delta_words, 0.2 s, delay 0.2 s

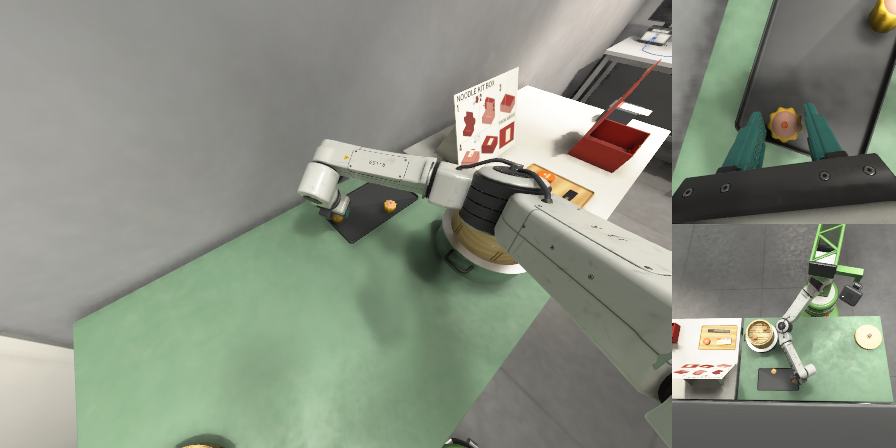R 7 532 468, 21 87 44, 91 0 -42, 45. Base. Head -24 52. Camera 577, 0 79 61, 100 0 0

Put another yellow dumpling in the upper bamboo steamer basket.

R down 13 tipaway 0 close 4 B500500500 E501500
